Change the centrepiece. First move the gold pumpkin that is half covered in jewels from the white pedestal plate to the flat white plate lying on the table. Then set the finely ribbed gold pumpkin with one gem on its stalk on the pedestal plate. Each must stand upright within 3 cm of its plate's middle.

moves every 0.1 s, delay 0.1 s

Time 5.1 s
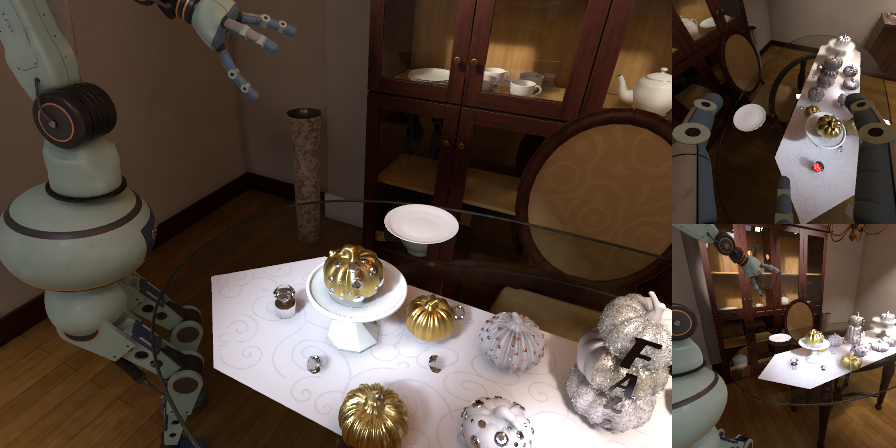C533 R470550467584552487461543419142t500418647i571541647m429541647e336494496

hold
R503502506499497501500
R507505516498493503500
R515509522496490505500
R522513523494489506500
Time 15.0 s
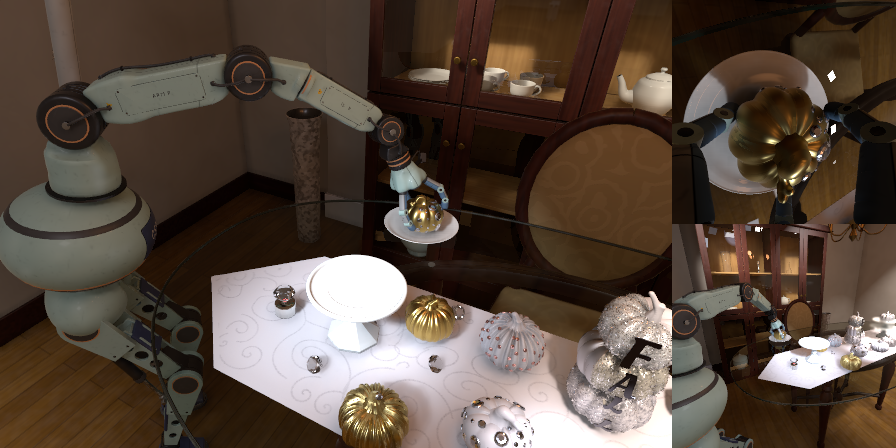C533 R559658508544589494532478408107t500437647i553528647m447531647e453565499

R497487501t500485499i514509500m486508500
R495478501t500481500i518512500m482510500
R493471500t500487500m486508500
R490464493500501500500t500494500
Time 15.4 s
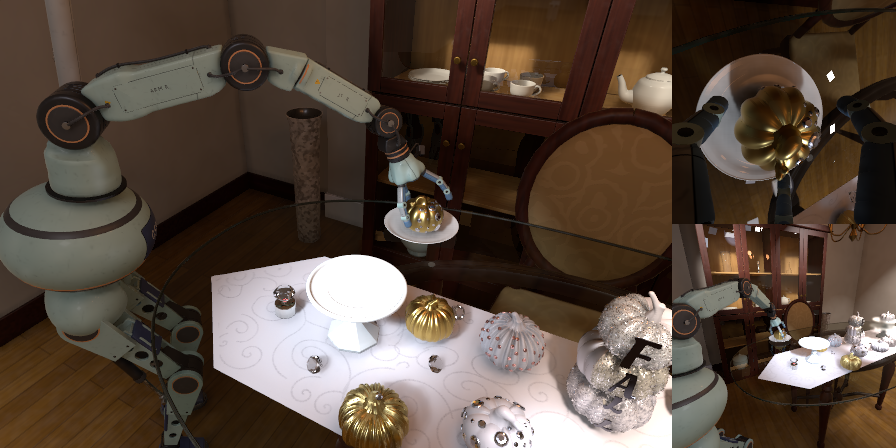C533 R557651508545589494532478408141t500420647i568538647m432539647e452560499

R487463484500502500500t500498500
R484470470500504500500t500499500
R483478457500506501500
R483484451499507501500t500501500
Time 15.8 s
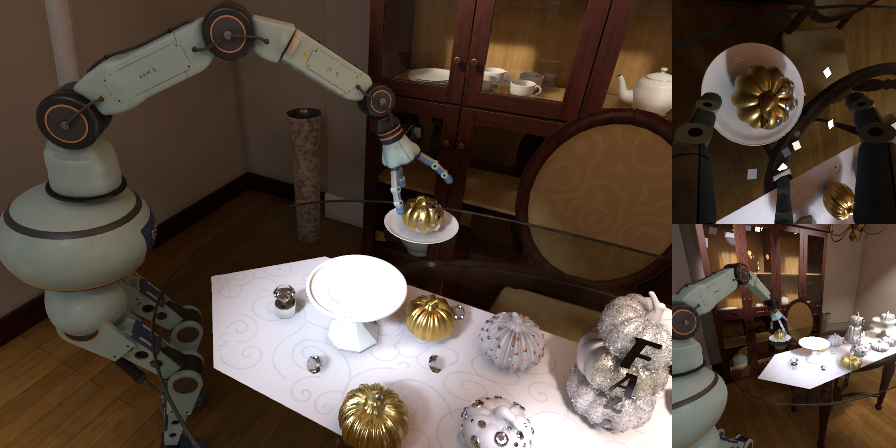C533 R551637498545589492528477407142t500417647i572541647m429541647e446544496

R484486450499507500500
R483487449500508500500
R484488450500508500500
R484489449499508500500
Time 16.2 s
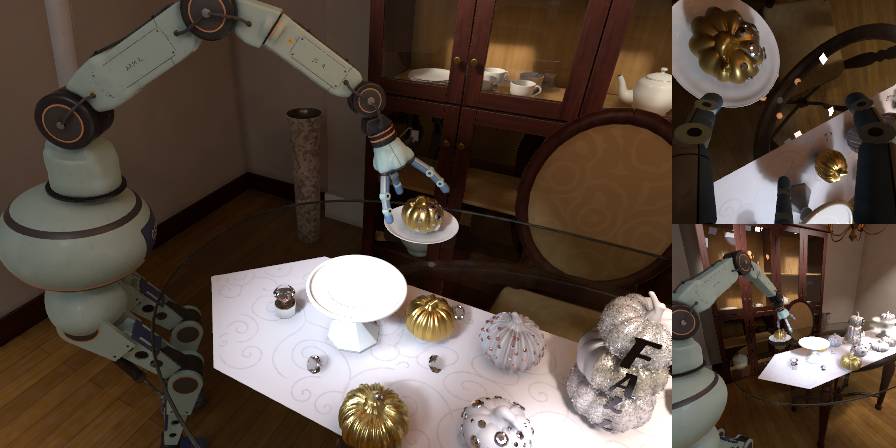C533 R542631473544589486516477404142t500418647i572541647m429541647e440531485

R484489449499509500500
R484489450499509500500
R484489450499509500500
R484489448499510499500
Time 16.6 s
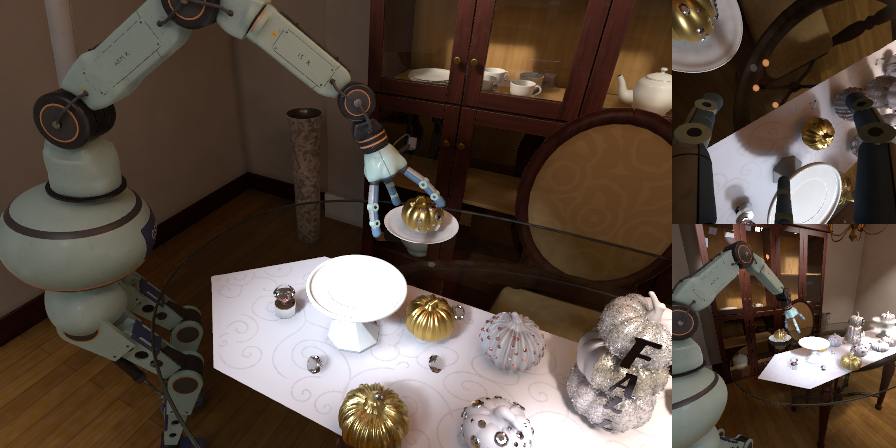C533 R535626451542588480503476403142t500418647i572541647m429541647e435525476

R484490449500510499500
R485490449500509500500
R485491449499509500500
R484492448499510500500
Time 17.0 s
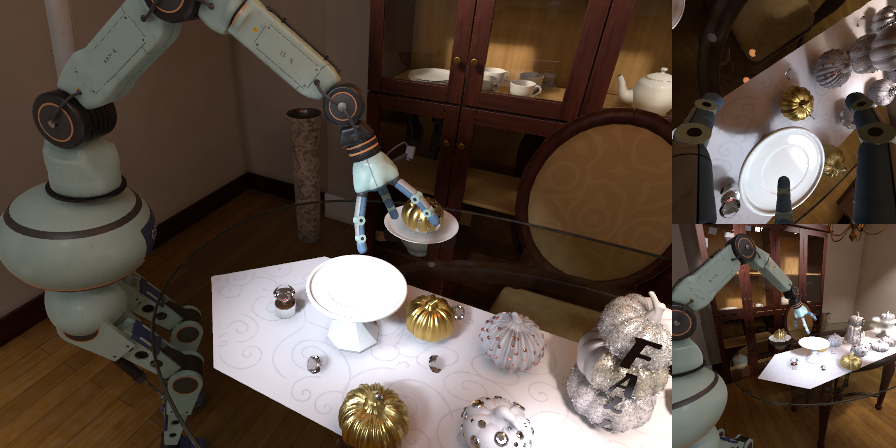C533 R528621428540588474489476403142t500418647i572541647m429541647e432522468

R484492448499510500500
R485494448499509499500
R485496448499509499500
R485498447499509500500
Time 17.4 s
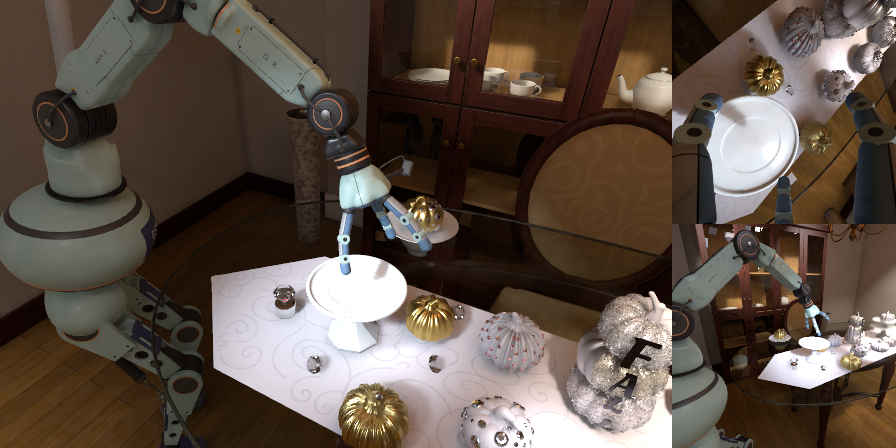C533 R521619405536587468475476406142t500418647i572541647m429541647e429522460

R486500447499509500500
R487503448499508499500
R486507448499508499500
R488513449499507500500
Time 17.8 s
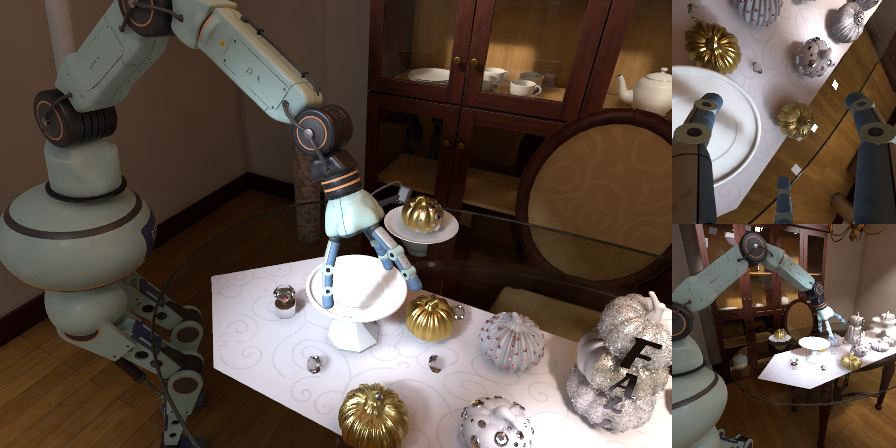C533 R514620382532587463463475410142t500418647i572541647m429541647e429527449

R490520452499507500500
R493528459500506499500
R496532470499505499500
R498531481499503500500
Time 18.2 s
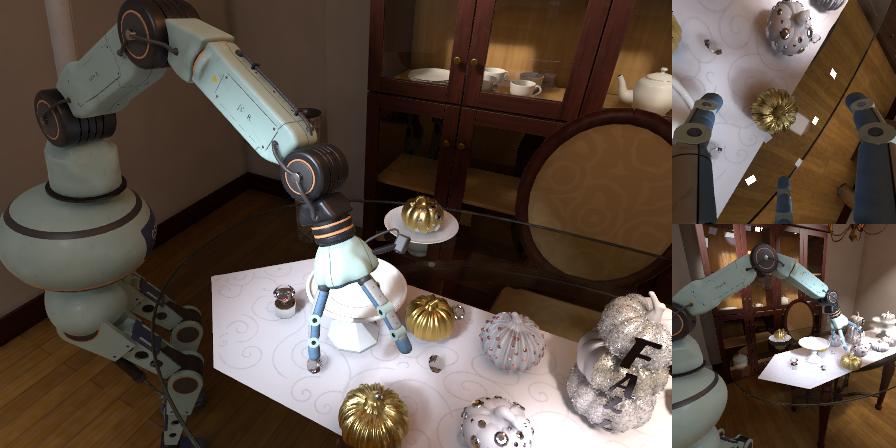C533 R511629366530587461456476413142t500418647i572541647m429541647e431536441

R501525490
R502514496
hold
R500499500500501499500
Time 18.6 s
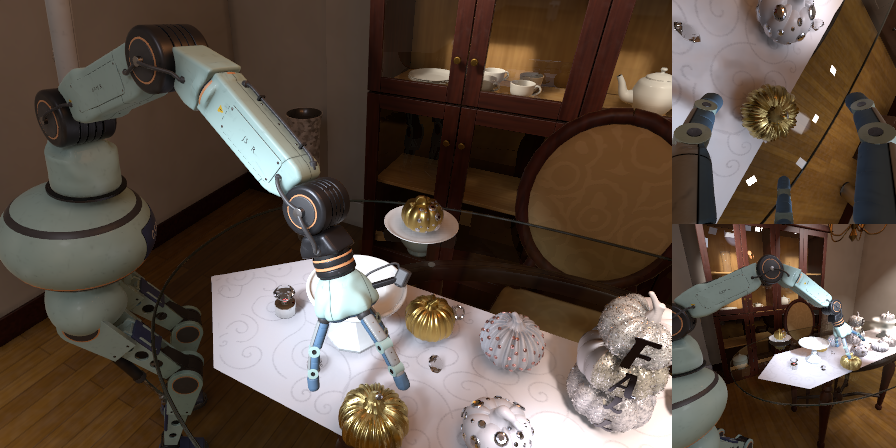C533 R511638361529587459455475414142t500418647i572541647m429541647e433544436

hold
R500500500500500500500
R500502500
R502511498501500501500
